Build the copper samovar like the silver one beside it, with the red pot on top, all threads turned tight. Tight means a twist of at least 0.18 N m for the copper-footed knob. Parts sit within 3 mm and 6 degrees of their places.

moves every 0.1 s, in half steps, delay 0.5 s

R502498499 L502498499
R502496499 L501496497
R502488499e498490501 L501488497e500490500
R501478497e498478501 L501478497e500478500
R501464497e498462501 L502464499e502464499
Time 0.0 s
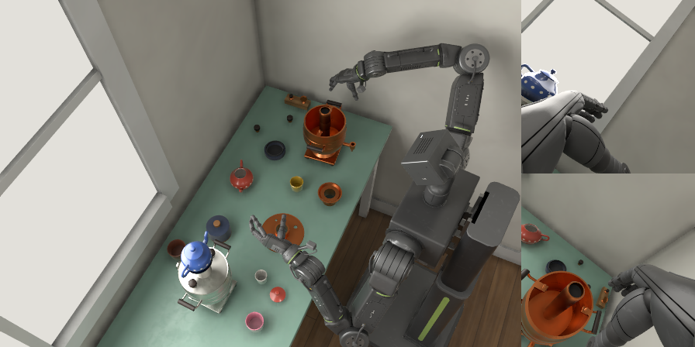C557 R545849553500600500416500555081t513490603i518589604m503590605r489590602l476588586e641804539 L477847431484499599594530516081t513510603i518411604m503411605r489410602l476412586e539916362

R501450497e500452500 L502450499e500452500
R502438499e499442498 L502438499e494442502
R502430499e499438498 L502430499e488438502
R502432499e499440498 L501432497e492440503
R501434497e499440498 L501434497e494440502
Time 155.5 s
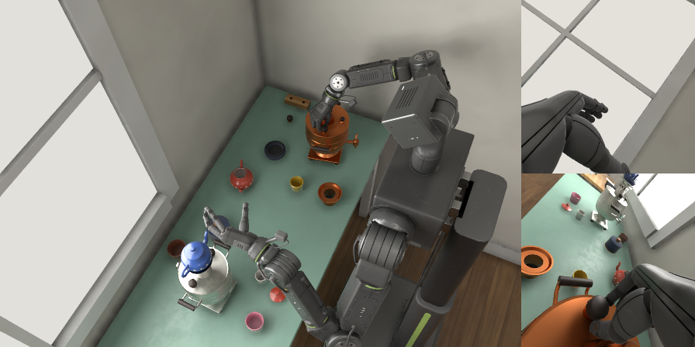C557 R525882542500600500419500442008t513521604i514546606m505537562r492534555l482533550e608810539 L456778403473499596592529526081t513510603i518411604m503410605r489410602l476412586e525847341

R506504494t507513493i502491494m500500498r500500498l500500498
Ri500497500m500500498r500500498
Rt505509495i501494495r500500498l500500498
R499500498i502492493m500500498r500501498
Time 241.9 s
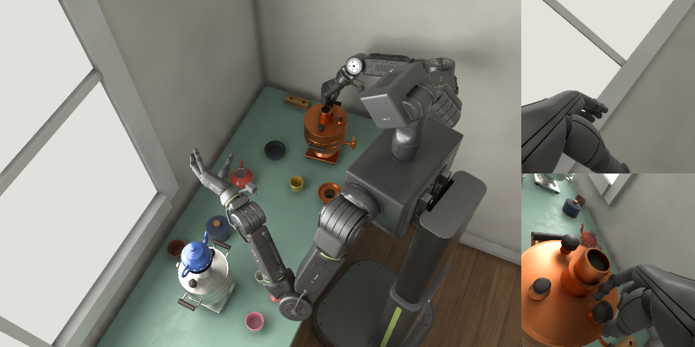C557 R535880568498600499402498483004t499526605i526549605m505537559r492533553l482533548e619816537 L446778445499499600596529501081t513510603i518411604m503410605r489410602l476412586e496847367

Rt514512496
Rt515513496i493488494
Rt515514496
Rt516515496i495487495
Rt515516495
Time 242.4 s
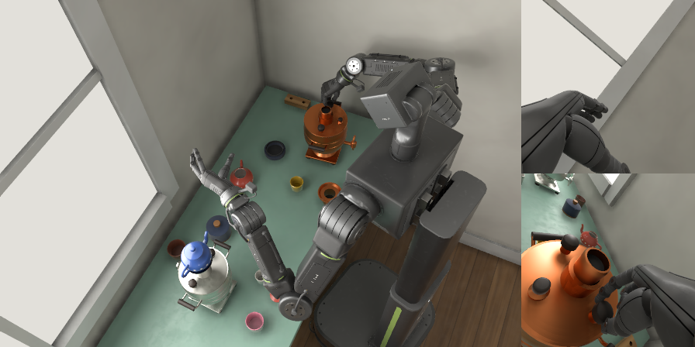C557 R535880568498600499402498483005t500526604i524549605m505537559r492533553l482533548e619816537 L446778445499499600596529501081t513510603i518411604m503410605r489410602l476412586e496847367

Rt511515496i498487496
Rt510507499i498495498
Rt508497500i498504499
Rt508495501i499506500
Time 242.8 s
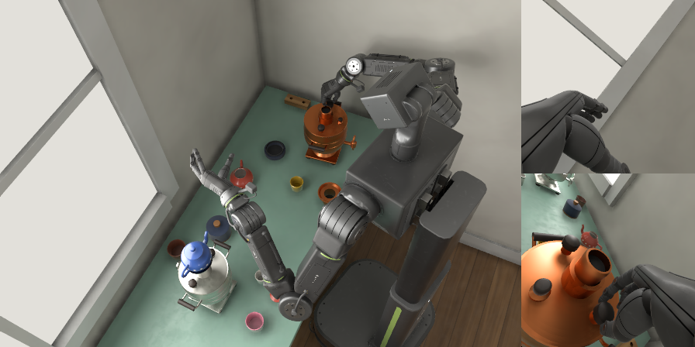C557 R535880567498600499402498482009t502523604i517552605m505537559r492533553l482533548e619816537 L446778445499499600596529501081t513510603i518411604m503410605r489410602l476412586e496847367

Rt506495500
hold
hold
hold
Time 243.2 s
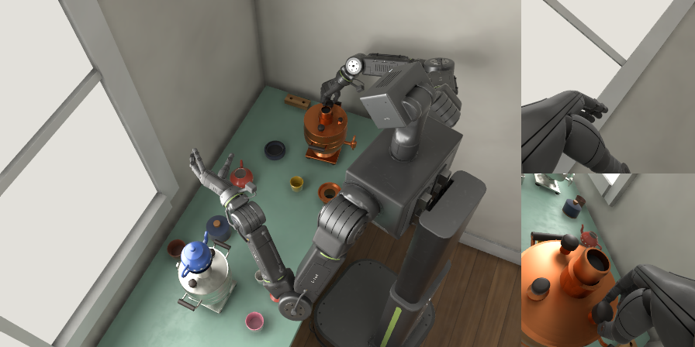C557 R535880568498600499402498482011t505522604i513555605m505537559r492533553l482533548e619816537 L446778445499499600596529501081t513510603i518411604m503410605r489410602l476412586e496847367

hold
Rt500501501i500501500m500500502r500500501l500500501
Rm500499503r500500502l500499502
Ri500502500m500500503
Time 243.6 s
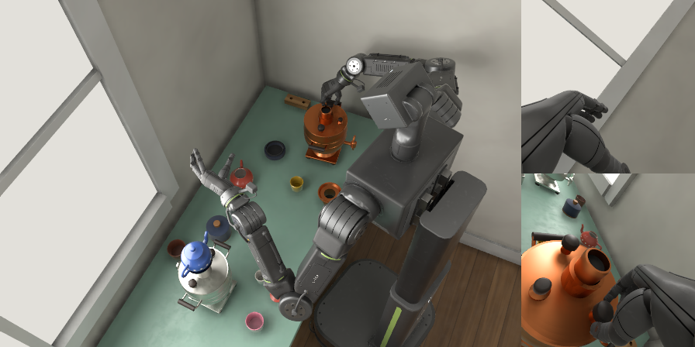C557 R535880568498600499402498483019t512517604i513560605m505537559r492533553l482533548e619816537 L446778445499499600596529501081t513510603i518411604m503410605r489410602l476412586e496847367

R501498497500494500500l500500501
R501500497502488499500r500501501
R499500498501480497500t500499500
R499500498501476497500
R499500498501476497500
R501500497501478497500
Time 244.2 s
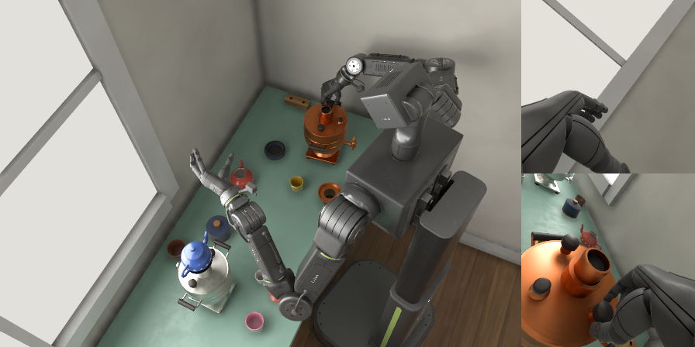C557 R535880568498600499402498483019t512517605i513561605m505536562r492533555l482533550e619816537 L446778445499499600596529501081t513510603i518411604m503410605r489410602l476412586e496847367

hold
R501498497500492500500
hold
hold
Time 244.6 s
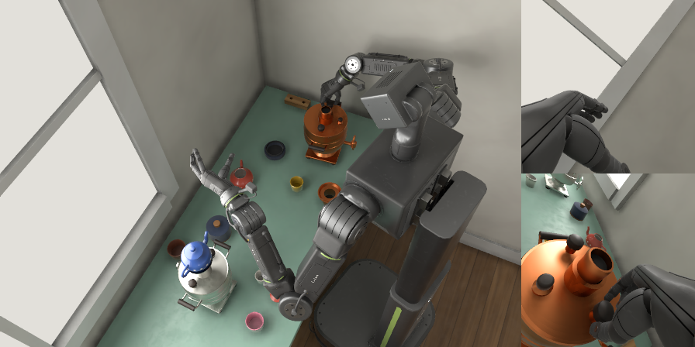C557 R535880568499600500404499473020t512517605i513562605m505537563r492534555l482533550e616817538 L446778445499499600596529501081t513510603i518411604m503410605r489410602l476412586e496847367

hold
hold
Rt500506500i500494500
hold
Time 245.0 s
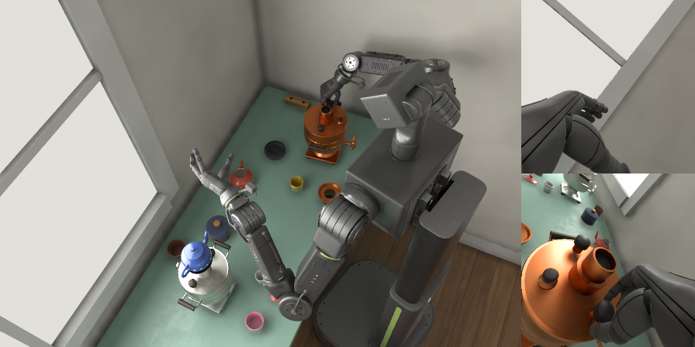C557 R535881568500600500406500465020t512517605i513562605m505537563r492534555l482533550e615817538 L446778445499499600596529501081t513510603i518411604m503410605r489410602l476412586e496847367

Rt500506500i500494500
Rt500501500i500494500
Rt500502499i500498499
Rt502519494i503483494m500500499r500500499
Rt504536484i506468484m500500497r500500497l500500498
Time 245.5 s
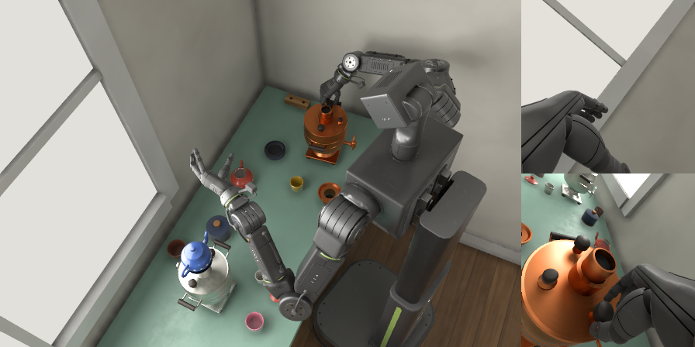C557 R535880568500600500406500465016t512519605i513558606m506537563r492534555l482533550e615817538 L446778445499499600596529501081t513510603i518411604m503410605r489410602l476412586e496847367

Rt507547472i509459472l501500498
R501498497m500500497
Rm500500497r500500498l501501498
Ri509459472r500500498l500500498
R499502496t506543474m500500497r500500498
R499504496i509458471r500500498l500500498
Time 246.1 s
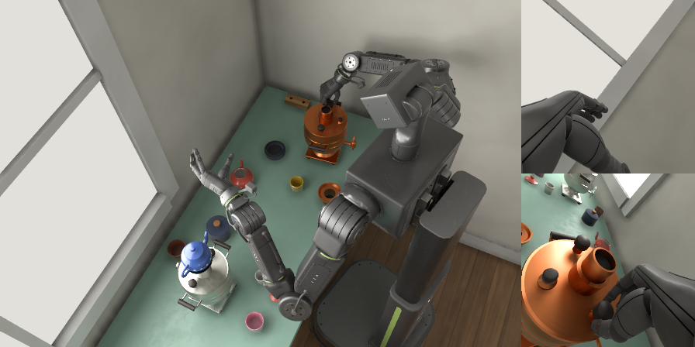C557 R535881568500600500406500465011t513522604i513554605m506537561r492534554l482533549e615817538 L446778445499499600596529501081t513510603i518411604m503410605r489410602l476412586e496847367

R499508496
R499508498500504500500m500500498r500500498l500501498
R497508497500510500500e503496501
R497508497500518500500
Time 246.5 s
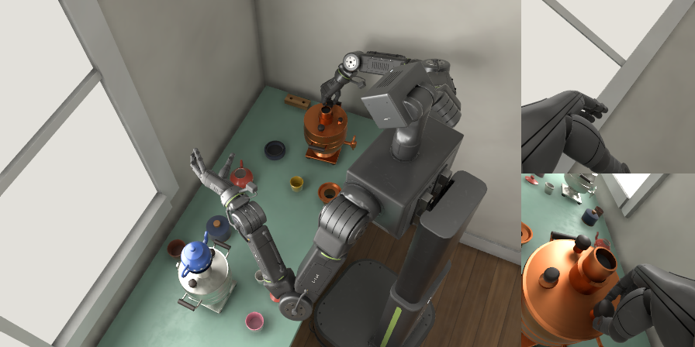C557 R535881568500600500406500465010t512524604i513556605m506537557r492534551l482533546e615817538 L446778445499499600596530501081t513510603i518411604m503410605r489410602l476412586e496847367

R497508497500522500500t507542474i509458472m500501498r499501499l500501499
R497508499500524500500
R497508499499526498500
R497508499499526498500
R497508499500526500500t510542474r500501499
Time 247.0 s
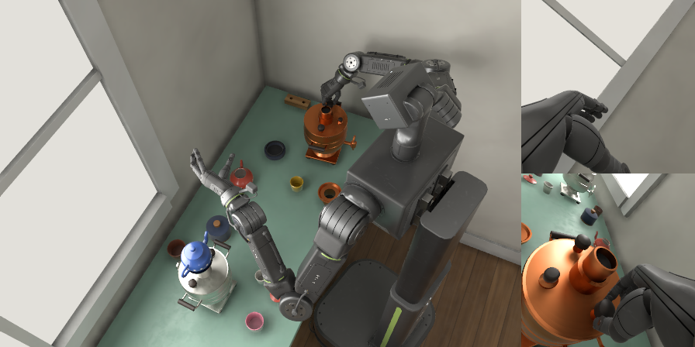C557 R535881568500600500405500468010t512524604i513556604m506537555r492534549l482534544e615817538 L446778445499499600596530501081t513510603i518411604m503410605r489410602l476412586e496847367

R498508501500526500500
R498508501500526500500
R498508501500526500500t513543474i508459473r500501499
R498506501500526500500
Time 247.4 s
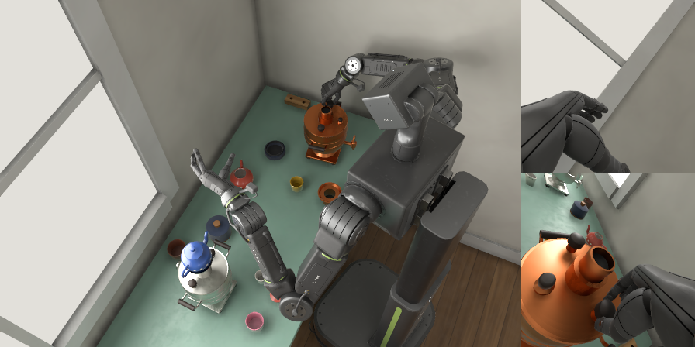C557 R535881568500600500402500480010t509524604i514555604m506538553r491535548l482535543e618816538 L446778445499499600596530501081t513510603i518411604m503410605r489410602l476412586e496847367

R498506501500528500500
R499506503500528500500t516543473i508459474
R499506503500528500500
R499506503500526500500
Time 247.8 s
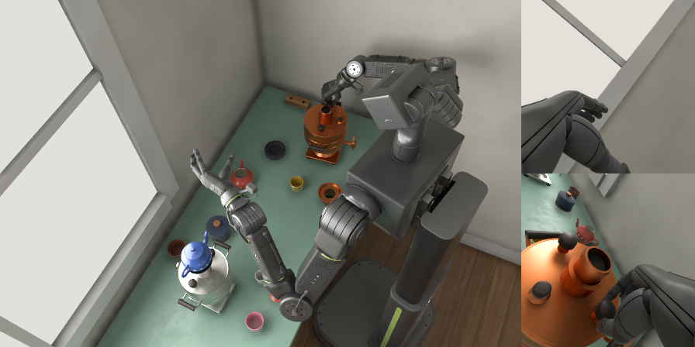C557 R535881567500600500400500494010t507524603i514555604m506538553r491535547l482535543e620815538 L446778444499499600596530501081t513510603i518411604m503410605r489410602l476412586e496847367

R499506503500526500500t519543473
R499506503500528500500
R499506504500524500500
hold
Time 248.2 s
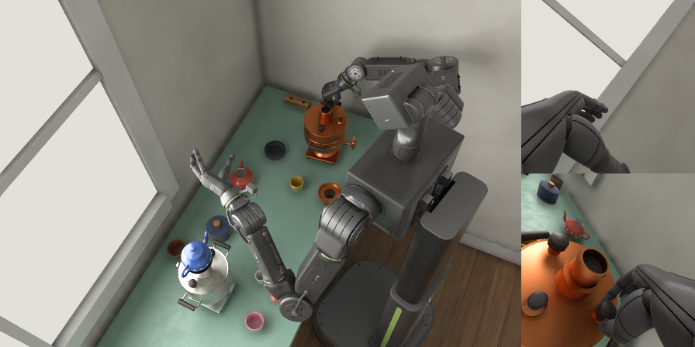C557 R535881567500600500400500508009t505524603i515555604m506538553r492536547l482535543e622814537 L446778444499499600596530501081t513510603i518411604m503410605r489410602l476412586e496847367

R499506504500504500500t520543472
R501506504500490500500
R501506504500480500500t520544471i508460475
R501506502500476500500
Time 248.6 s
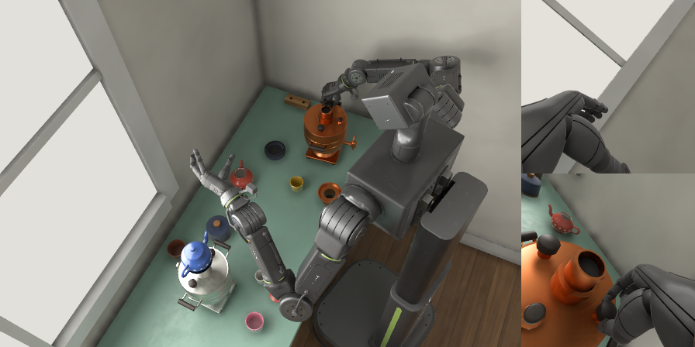C557 R535881567500600500402500521010t505524603i515554604m506538553r492536547l482535543e623814537 L446778444499499600596530501081t513510603i518411604m503410605r489410602l476412586e496847367

R499506503500480500500
hold
Rt497531479i509461474
Rt492502503i504481486
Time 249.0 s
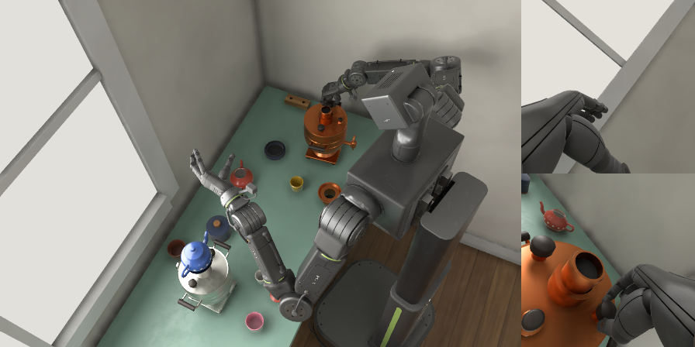C557 R535881567500600500402500522010t508524604i515555604m506538553r492536547l482535543e623814537 L446778444499499600596530501081t513510603i518411604m503410605r489410602l476412586e496847367

Rt492499506i503487491
Rt492501503i503485490
Rt492502501i504482485
Ri505480483
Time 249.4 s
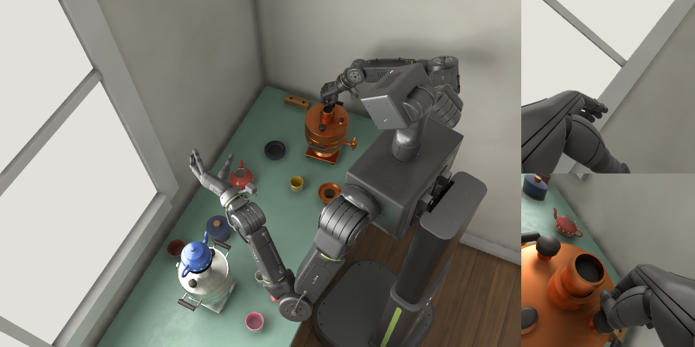C557 R533882567500600500401500512000t526560584i517530594m506538553r492536547l482535543e621815537 L445778445499499600596529502081t513510603i518411604m503410605r489410602l476412586e496847367

R503500501500500500500i505478481
Rt493502500
R506498498i504478481
Rt494502500i504478480
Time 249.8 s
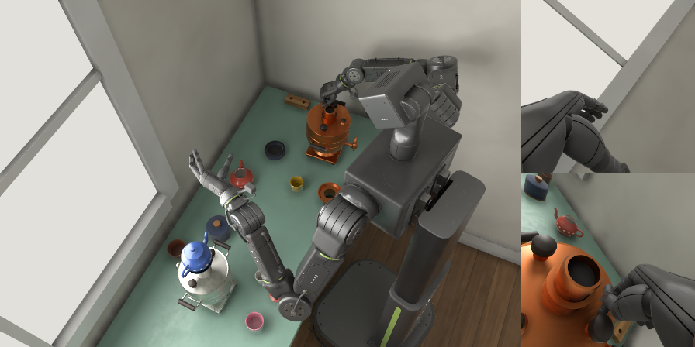C557 R534881567500600500401500512000t525560588i516534598m506538553r492536547l482535543e622814537 L446778444499499600596529502081t513510603i518411604m503410605r489410602l476412586e496847367

Ri503478479
Rt494502501i502478480l500500499
Rt494497505i500483486m500501498r500501498
Rt493492509i497489492l500500498
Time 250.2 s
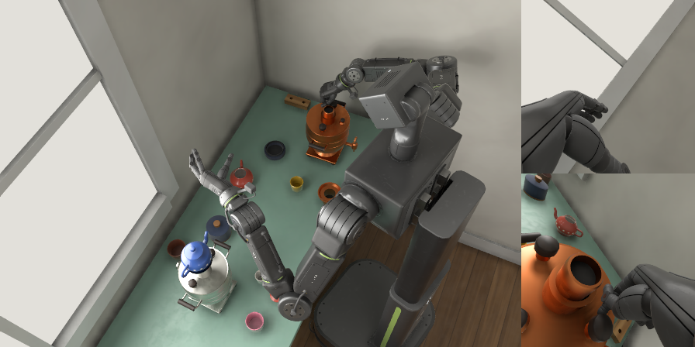C557 R533882568500600500401500512000t526560588i516534599m506538553r492536547l482535543e621814538 L445778445499499600596529501081t513510603i518411604m503410605r489410602l476412586e496847367

Rt493487511i496495496
Rt492483513i496503501m500501498r500501498l500501499
Rt489478513i491509502r500501499l500501499
R502492499i489515503m500497510r500497509l501498507
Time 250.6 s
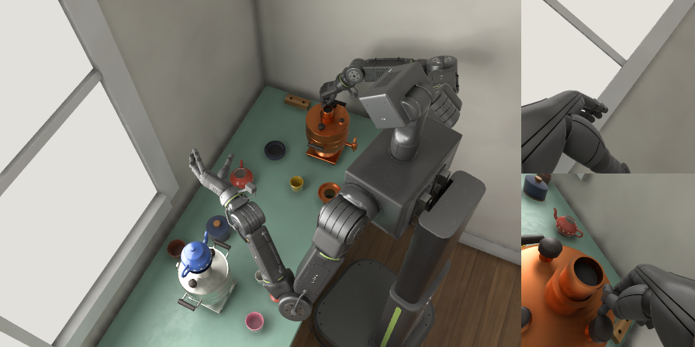C557 R533881568500600500401500512000t527560589i516533598m506538553r492536547l482535543e621814537 L446778445499499600596529501081t513510603i518411604m503410605r489410602l476412586e496847367

R498476501t493493503i492508501m500497512r500497511l501497509
R496464499500498500500t496499501i493502499m500498509r500498508l501498507
R502462499500492500500t498509497i497491496m499501502r500500502l500500502
R509468497500488500500t503527488i499474485m500500498r500501498l500500498
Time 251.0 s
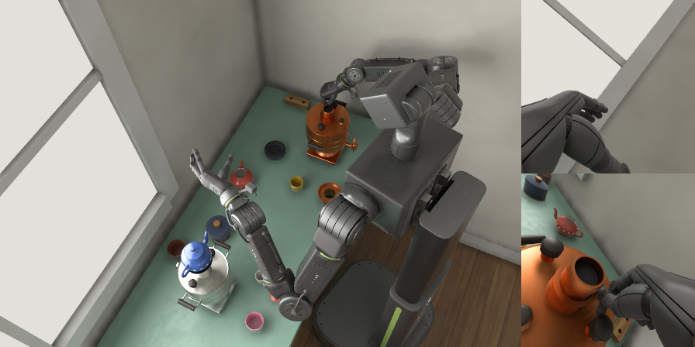C557 R534881568500600500401500512000t529552598i517535599m506539550r492537545l481536541e622814537 L446778445499499600596529501081t513510603i518411604m503410605r489410602l476412586e496847367

R518478498500484500500t504531482i500470480m500500497
R522486497500482500500t501521490i497479488r500500498l501501498
R525490498500480500500t495505498i497499499m500500497r500500498l501501498
R523492499500480500500t492493503i492508503r500500498
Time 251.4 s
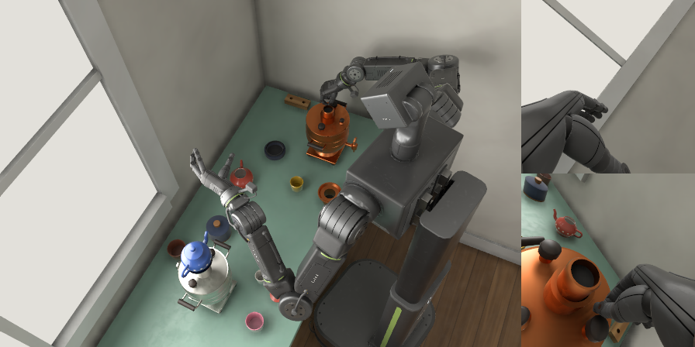C557 R534878568500600500401500511000t521540604i514547602m506536560r492534554l482533549e622813538 L446778445499499600596529501081t513510603i518411604m503410605r489410602l476412586e496847367

R522492497500480500500t491489504i490511503m500500497r500500498l500500498
R518494496500484500500t494488505r500500498l500500498
Rt495490504m500501499r500501499l500500499
Rm500501501l500500501
